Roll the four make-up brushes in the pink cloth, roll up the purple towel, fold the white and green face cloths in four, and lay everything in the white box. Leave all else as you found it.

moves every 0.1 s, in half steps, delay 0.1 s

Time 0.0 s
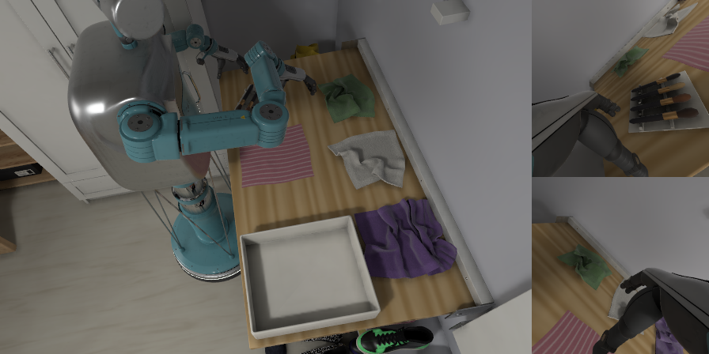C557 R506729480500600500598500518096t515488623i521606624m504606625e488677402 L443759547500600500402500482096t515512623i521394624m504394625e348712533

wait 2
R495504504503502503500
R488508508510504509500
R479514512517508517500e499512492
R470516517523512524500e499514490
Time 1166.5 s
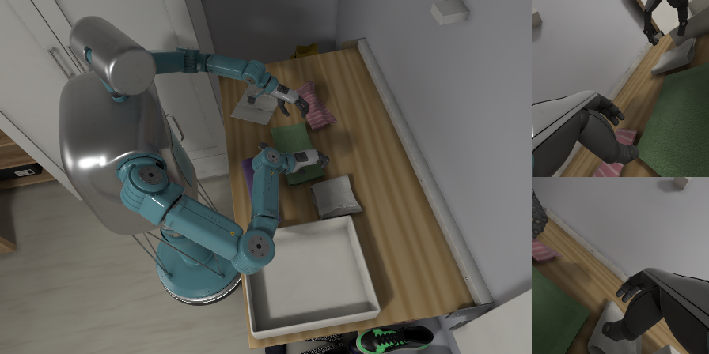C557 R516755418522596520593473526051t515514624i521580625m504580625e471713329 L505762488523597492413524542051t515486624i521420625m504420625e408721533

R491490458506498504500 L496498499503534503500
R490490461504496505500 L494498500503534503500m500501500
R489490464504496505500 L493498498505532502500m501500500
R488490466504496505500 L493500498505532502500m500501500
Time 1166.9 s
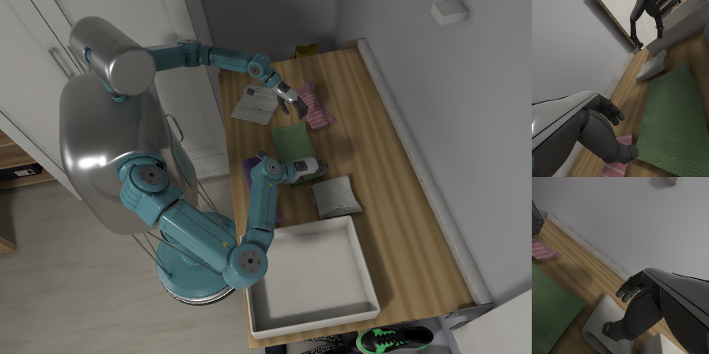C557 R514753411518595523593476527051t515514624i521579625m504580625e467709319 L504762488519598490423521560050t515486624i521421625m504420625e411717533

R488492466504496505500 L493500498505532502500
R488492466504496505500 L494500500505532502500i500501500
R488492466504496505500 L494502500504532501500
R486492467504496505500 L494502500502532499500t500499500
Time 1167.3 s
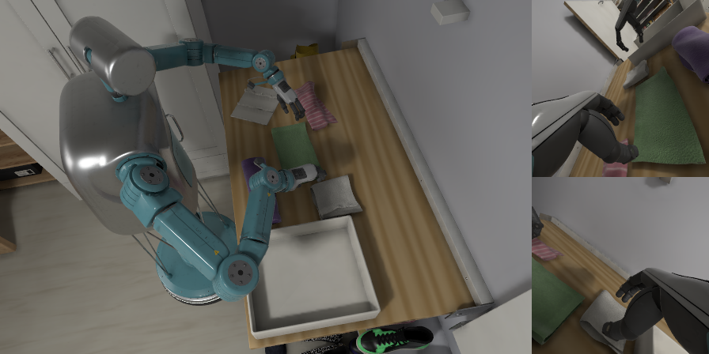C557 R511751404514595527593478529051t515514624i521579625m504580625e463704312 L502762488515598490439518577050t515486624i521421625m504421625e414716532

R487494469504496505500 L493502498503534501500
R485494469504496505500 L494502500504534501500
R485496469504496505500 L494504500506532498500
R485496469502496506500 L494506502504532499500i500501500m500501500
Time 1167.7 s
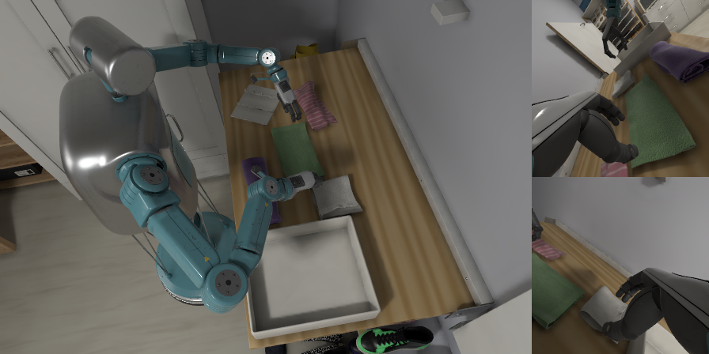C557 R508750396510595530593480531051t515514624i521579625m504580625e457699305 L501763488513598489461516591049t515485624i521421625m504421625e418715529

R485498471502496506500 L494506500504530499500
R487498477 L494506500504526499500
R489500483503498503500 L496504499502518499500
L498502501500510500500
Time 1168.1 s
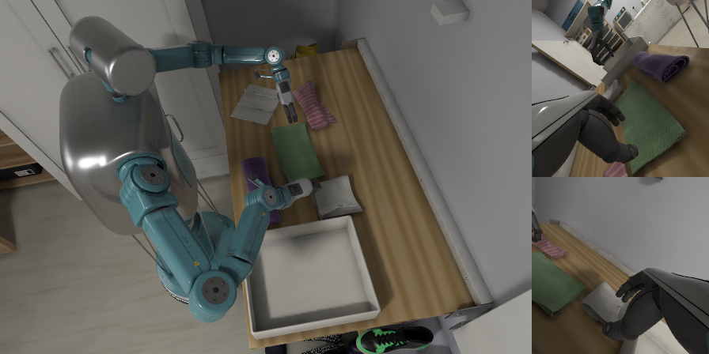C557 R505749392507595532593483533051t515514624i521579625m504580625e453695301 L499764488512599488479514597048t515485624i521422626m504422625e422715526

hold
R500500500
hold
hold
R501500502 L499500503
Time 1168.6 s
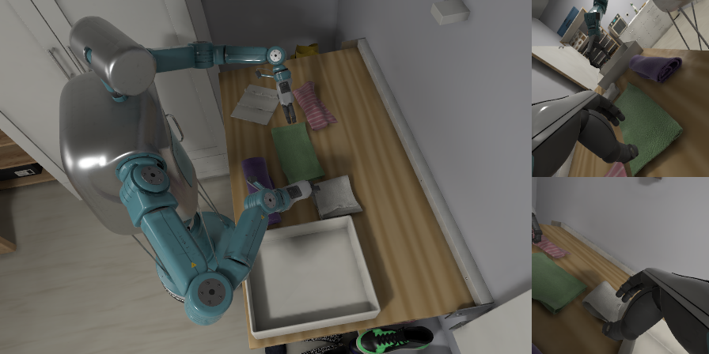C557 R505749391506594532593483533051t515514624i521579625m504580625e452694300 L499764488512599488481514597048t515485624i521422626m504422625e423714525

R500500506500498500500 L496500506502498499500 B501500498
R500500511 L491502512 B501499495
R500500517500496500500 L489502517500496500500 B501498492
R499500522500496500500 L484500521 B502498490
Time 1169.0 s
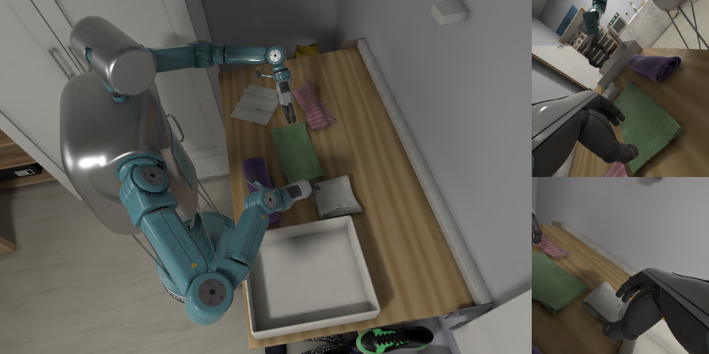C557 R505749391506595532593483533051t515514624i521579625m504580625e453695300 L499764488512599489481514597048t515485624i521422626m504422625e422715526

R499500526500494500500 L481498524500494500500 B502498488
R499500532500494500500 L477500532500494500500e472496529 B503497485
R498500535500494500500 L474500535500494500500e468494530 B503497483
R498502537500492500500 L473500537500492500500 B503496482
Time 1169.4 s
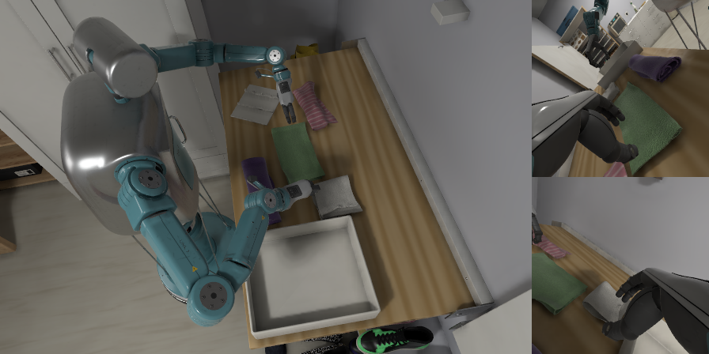C557 R505749391506595532593483533051t515514624i521579625m504580625e453699300 L500764488512599489481514597048t515485624i521422626m504422625e423714529

R498500543500492500500e527514522 L469500539500492500500 B503496481
R497500546500492500500e531512527 L464500543501492502500 B504496479
R498500547500490500500 L465500544498490501500 B504496478
R496500548500490500500 L466502546498490501500 B504495477
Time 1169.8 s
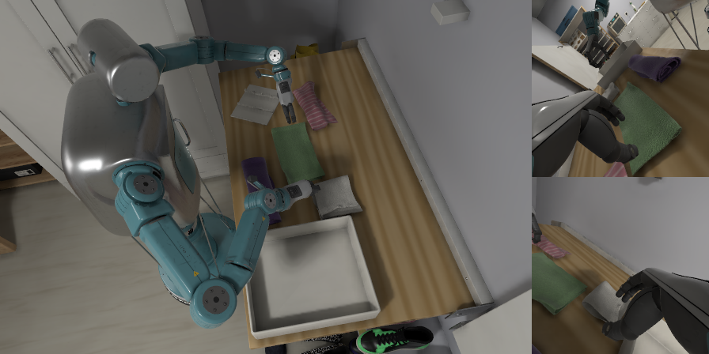C557 R505750392506595532593483533051t515514624i521579625m504580625e454702299 L499764488512599488481514597048t515485624i521422626m504422625e423714532

R496500548500490500500 L464500547500490500500 B504495477
R496500548500490500500 L464500547500490500500 B504495477
R497500550500490500500 L464500547500490500500 B504495477
R497500550500492500500 L464500547500492500500 B503495478
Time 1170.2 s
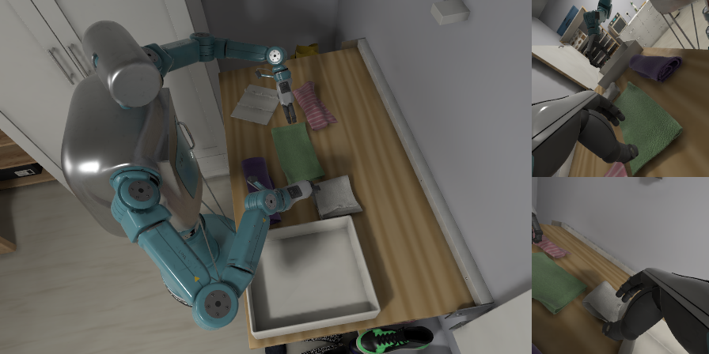C557 R505750391506595532593483533051t515514624i521579625m504580625e454706299 L500764488512599488480514597048t515485624i521422626m504422625e424712534

R497500546500492500500 L465500544501492502500 B503496479
R498500543499492498500 L466500542501492502500 B503496479
R498500541499492498500 L470500541500492500500 B504496480
R498500537500492500500 L473500537500492500500 B503496483
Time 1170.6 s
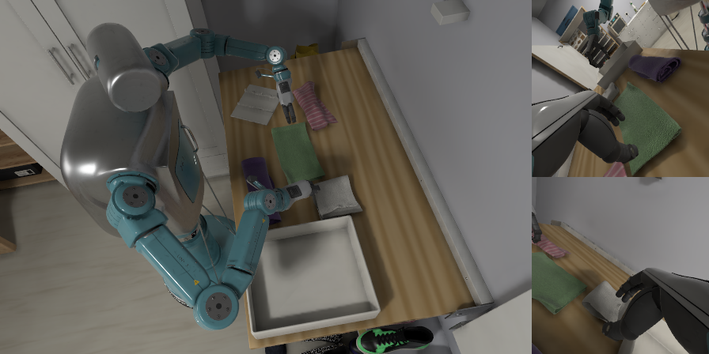C557 R505750391507595532593483533051t515514624i521579625m504580625e453709299 L499764488512599489481514597048t515485624i521422626m504422625e425709535

R499500532500492500500 L477500532500494500500 B503497485
R498500530500494500500e519500519 L478500527500494500500 B502497486
R499500526500496500500 L481502524 B502498488
R499498520500496500500 L485500518500496500500 B502498491
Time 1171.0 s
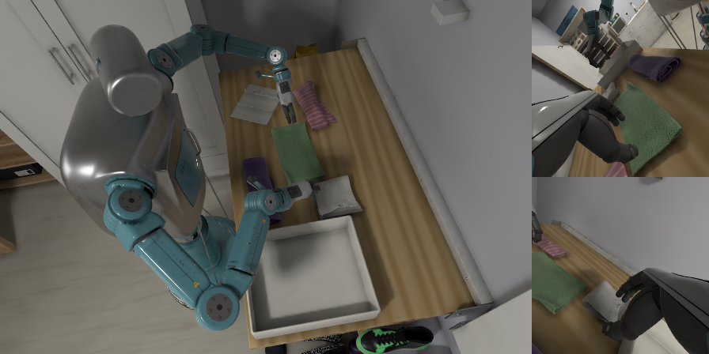C557 R505750391506595532593483533051t515514624i521579625m504580625e454709299 L499764488512599489481513597048t515485624i521422626m504422625e425706536

R498500513 L490500514 B501499493
R499500509 L494500508 B501499496
R499500504 L498500505
hold
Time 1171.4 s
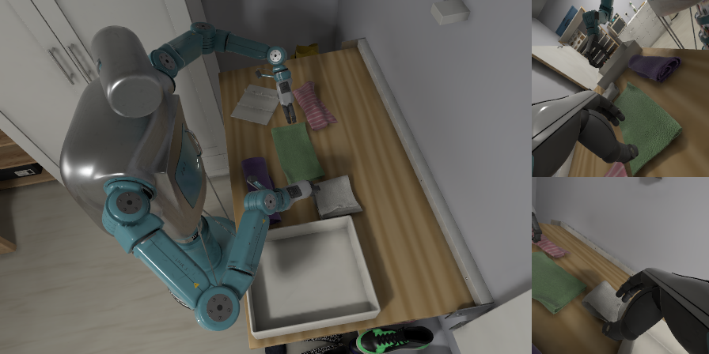C557 R505749391506595531593483533051t515514624i521579625m504580625e454710299 L500764488512599489481513597048t515485624i521422626m504422625e426705536

hold
hold
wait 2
L500508500t500498500i500502500m500501500
L500518500499500503500t500494500i500504500m500502500
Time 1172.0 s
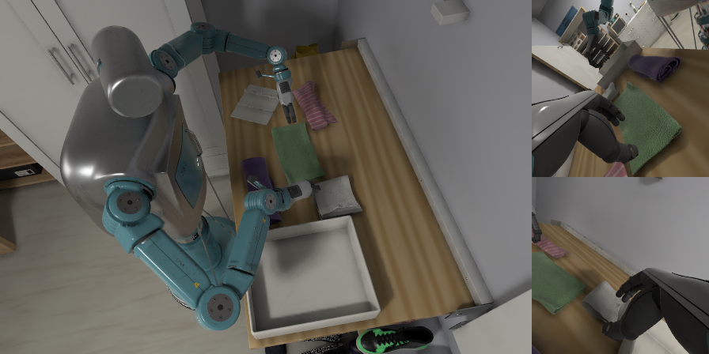C557 R505749391506595532593483533051t515514624i521579625m504580625e454710299 L500765488512599489481513597047t515485624i521422626m504422625e426705536

L500532500498500505500t500498500i500501500m500501500
L502540499498498507500t500494499i500504499m500503499
L500542500t500501500i500499500m500501500
L501542502
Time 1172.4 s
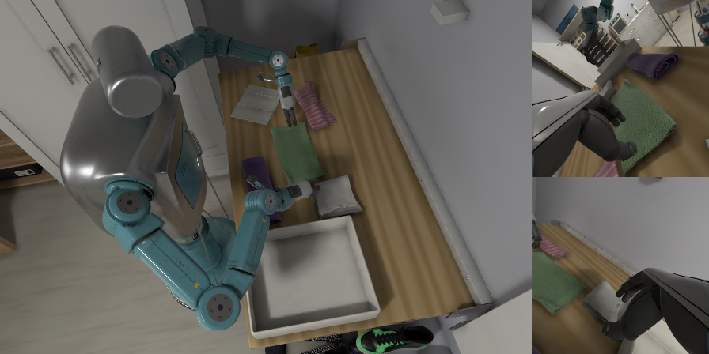C557 R505750391506595531593483533051t515514624i521579625m504580625e454710299 L500772488508599487480514597039t515480624i521426625m504425625e428709534

L500542500
L500542500t500502500m500499500
L500534500
L500524500
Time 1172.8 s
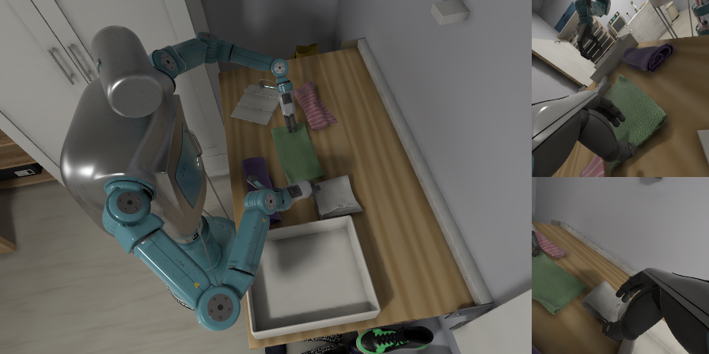C557 R505750391506595531593483533051t515514624i521579625m504580625e454710299 L500780488508599488480514597044t515483624i521424626m504424625e428713531

L500512500
L500506500
hold
L500500500
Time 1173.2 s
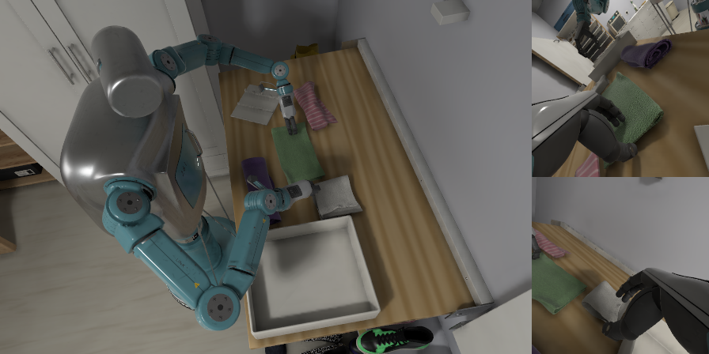C557 R505749391506595531593483533051t515514624i521579625m504580625e454710299 L500782488508599488480514597044t515483624i521424626m504423625e429714531

hold
L500500500
L500504500
L500508500
L499508498
L499508498
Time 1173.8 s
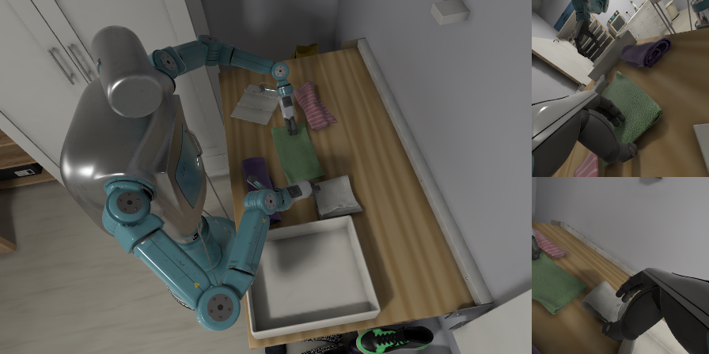C557 R505749391506595532593483533051t515514624i521579625m504580625e454710299 L500783488509599488480514597044t515483624i521424626m504423625e429715530

hold
hold
hold
hold
Lt500499501
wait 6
L499508498t500497499i500502500
L501506496496502501500t500492499i500505500m500502500
L501506496494502500500t501486498i500508499m500504500
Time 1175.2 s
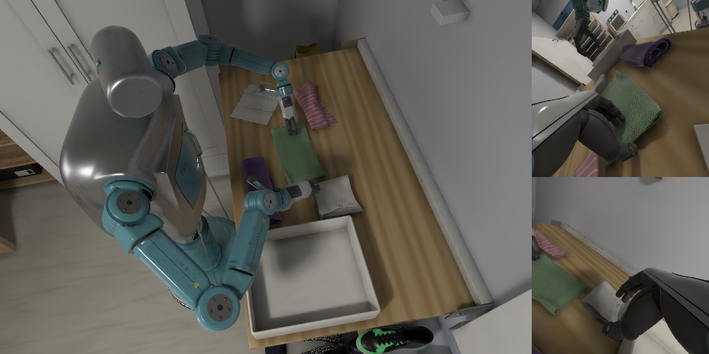C557 R505749391506595532593483533051t515514624i521579625m504580625e454710299 L500783488508599488480513597042t515481624i521425626m504424625e429715530

L500504494493500498500t501480496i500512498m500506499
L500504494t501481495i500512497m500507498
L501502496496500499500i500510498m500507499
L501502497496500499500t501492498i500508498m500506499
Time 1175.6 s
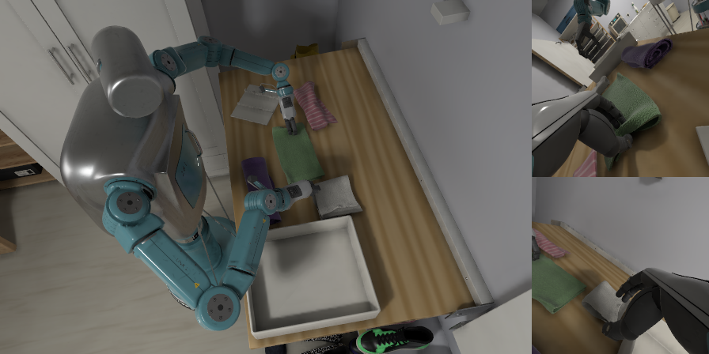C557 R505749391506595532593483533051t515514624i521579625m504580625e454710299 L500783487509598485480517597014t516462621i521436624m504431624e429716530

L501504497496500499500t500498500i500505499m500504500
L502504495496500499500t500496500i500506499m500503500
L502502495496500499500t500497500m500503500
L501504496t500498500i500503499m500502500
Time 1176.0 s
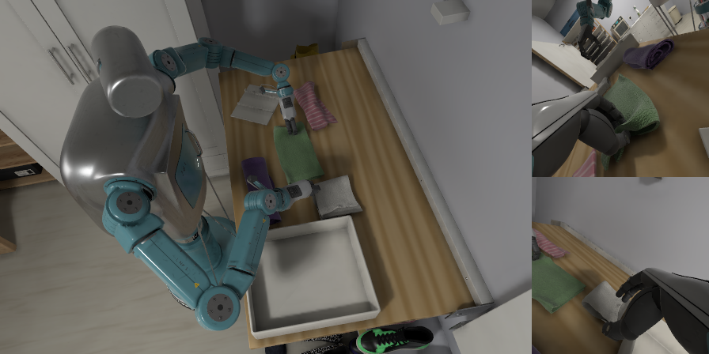C557 R505749391506595532593483533051t515514624i521579625m504580625e454710299 L500783486509598482480520596008t516461621i521439624m504435624e429717529

Lt500501501i500502500
Lt500503502i500500501m500500501
L499506498t500504502i500499501
Lt500503501
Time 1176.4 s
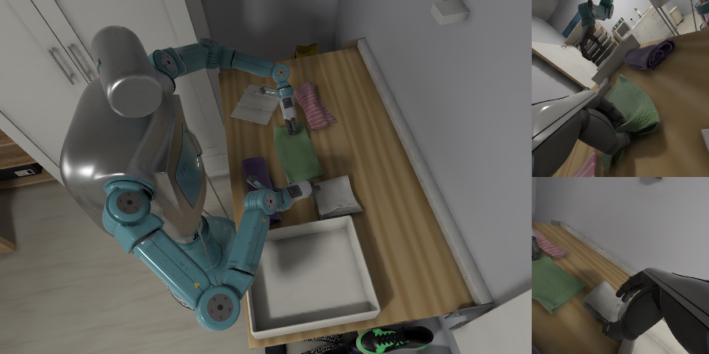C557 R505749391506595532593483533051t515514624i521579625m504580625e454710299 L500783486509598481480521596010t516463623i521440624m504436624e429717529

L499506498
Lt500503501
hold
Lt500504501i500498501
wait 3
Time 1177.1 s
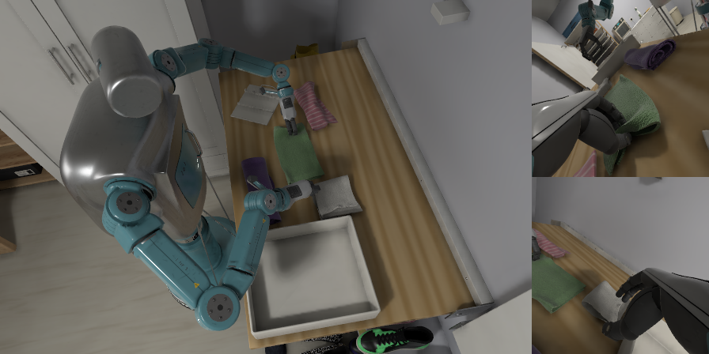C557 R505749391506595532593483533051t515514624i521579625m504580625e454710299 L500783485509598481480521596012t516464623i521439625m504436624e429717529

hold
Lt500500501i500501500m500500501
L501504497t500496499i500503499m500502500
Lt501492498i500506498m500503499
Lt501489496i500508497m500504498
L499502498
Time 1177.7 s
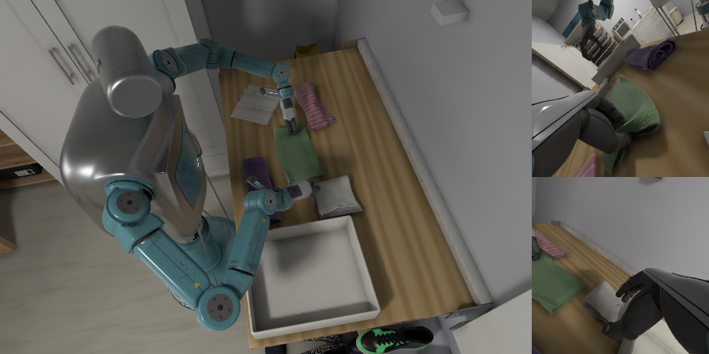C557 R505749391506595532593483533051t515514624i521579625m504580625e454710299 L500783485509598481480521596007t516462622i521440624m504438624e429717529

Lm500503499
Li499507498
hold
L500504500
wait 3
L500494500
L498488501
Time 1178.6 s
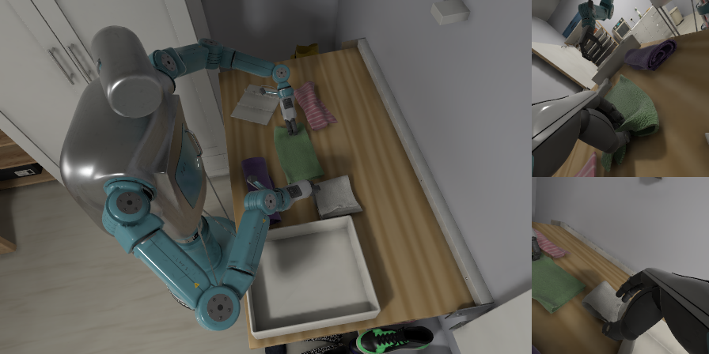C557 R505749391506595532593483533051t515514624i521579625m504580625e454710299 L500783485509598481480521596005t516461622i521441624m504439624e429717529

L499482498t501492498
L500478494i500507498m500502500
L501484496
L501492497t501492497i500508497m500503499
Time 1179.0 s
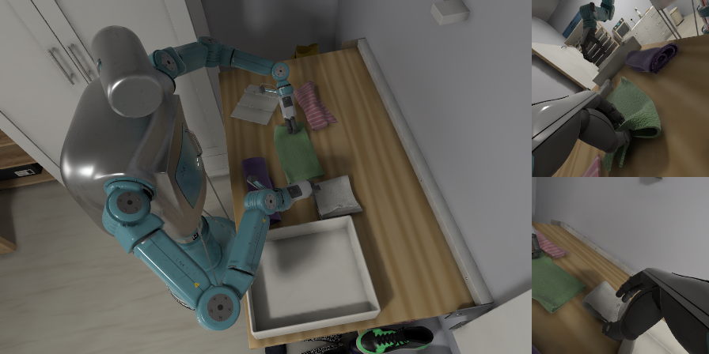C557 R505749391506595532593483533051t515514624i521579625m504580625e454710299 L500779484509598481480520596004t516460622i521441625m504440624e429715530

Lt501491497i500509497
hold
hold
hold
L501496496497502499500
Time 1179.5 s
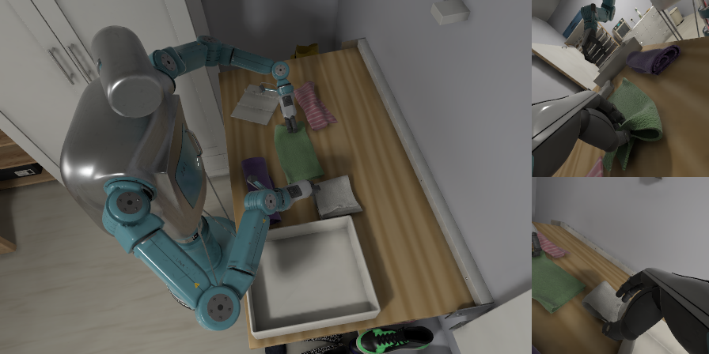C557 R505749391506595532593483533051t515514624i521579625m504580625e454710299 L500779484509598481480521596004t516460622i522441625m504440624e429715530

L501492491496502499500i499509497
L503486486496500499500
L506482481496500499500
L505478479m500503500
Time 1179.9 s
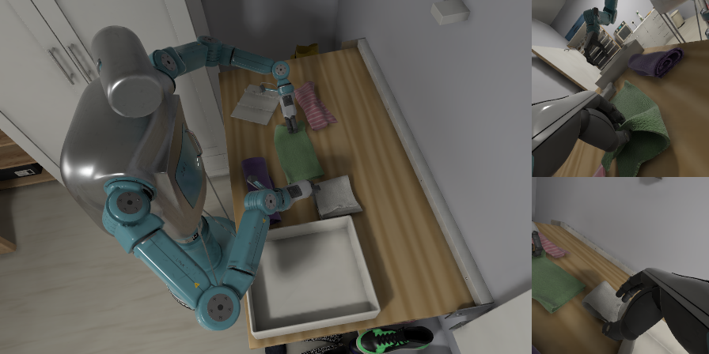C557 R505749391506595531593483533051t515514624i521579625m504580625e454710299 L501776481510597478481524595004t516460622i521441625m504440624e429715530

L505478477
L505478479
L505478477502500499500t501490497
L505478477504498501500m501503499
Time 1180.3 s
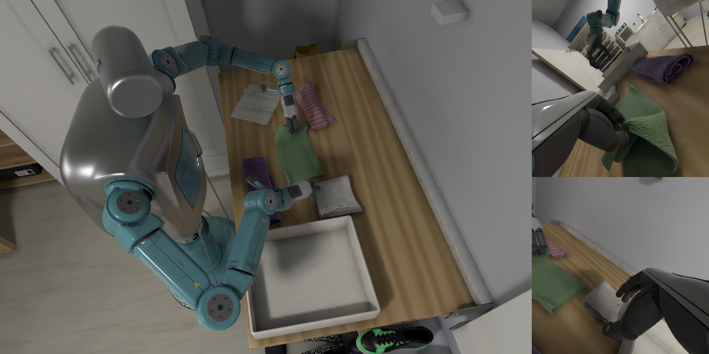C557 R505749391506595531593483533051t515514624i521579625m504580625e454710299 L502772477510597478481523595004t516460623i521441625m504441625e430714530

L505478477507498502500i499510497
L506480476507498502500m500504498
L506482475507498502500
L506484475509498501500t501489496
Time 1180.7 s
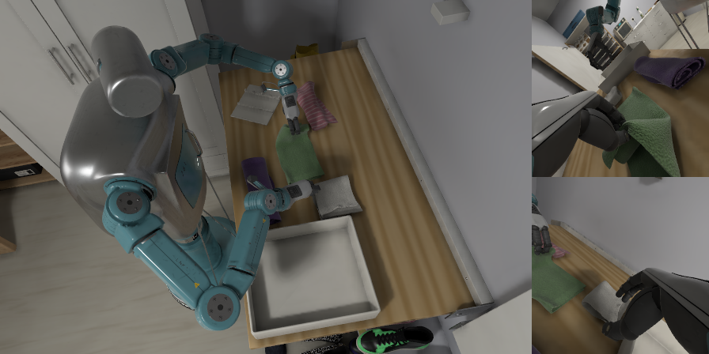C557 R505749391506595531593483533051t515514624i521579625m504580625e454710299 L503767471509598484479517596003t516460623i521441625m504442624e432713530

L505486473511498500500
L507488472511498500500
L506488470511498502500
L506490468513498502500
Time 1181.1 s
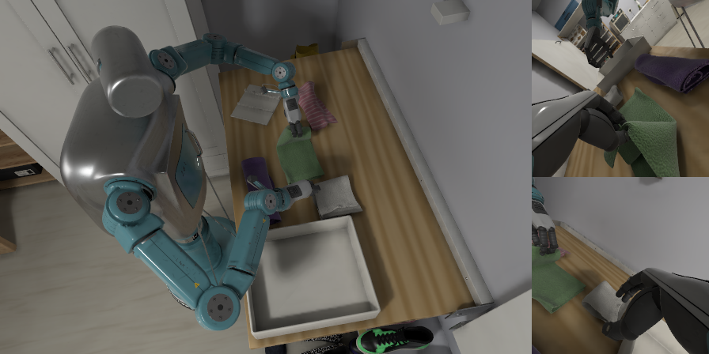C557 R505749391506595531593483533051t515514624i521579625m504580625e454710299 L504765466508599491478510597003t516460623i521442625m504442624e436712528

L506492470515498501500
L506494475513498502500
L503496480509498501500e520494491
L502498489
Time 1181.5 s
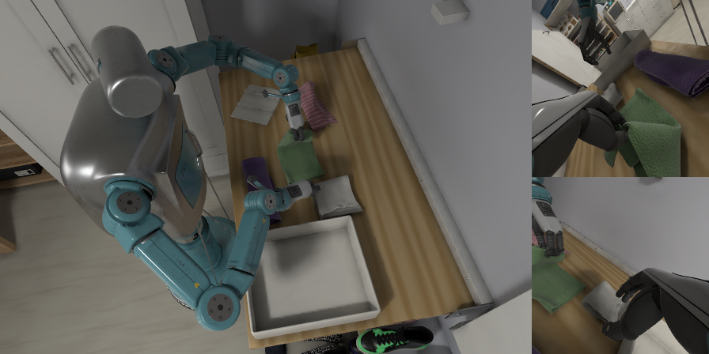C557 R505750391506595531593483533051t515514624i521579625m504580625e454710299 L506764461507600501476501597003t516460623i521442625m504442624e441712526

hold
hold
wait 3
L498502501
hold
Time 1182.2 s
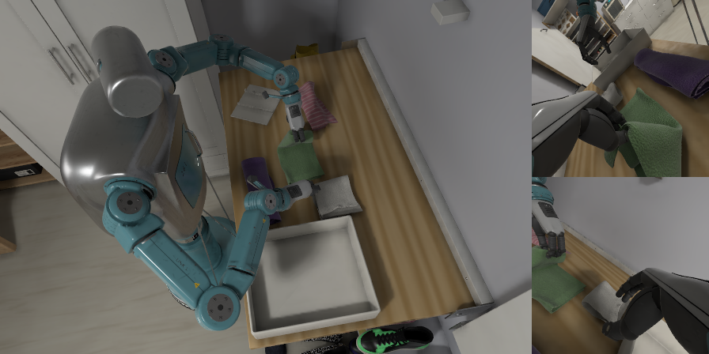C557 R505749391506595532593483533051t515514624i521579625m504580625e454710299 L506764461507600501476501597003t516460623i521442625m504442624e442711526

L497500499
hold
L500500500
hold
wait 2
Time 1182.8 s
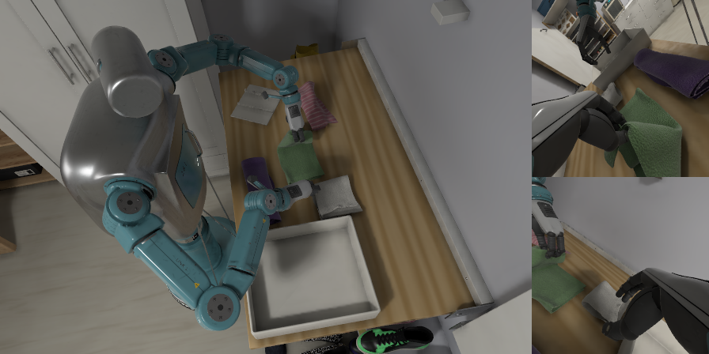C557 R505749391506595531593483533051t515514624i521579625m504580625e454710299 L505764461507600501476501597003t516460623i521442625m504442624e441711526

hold
L498500507
L497502514497500499500
L495504521496500499500
L494504525493502498500
L495506527491502499500
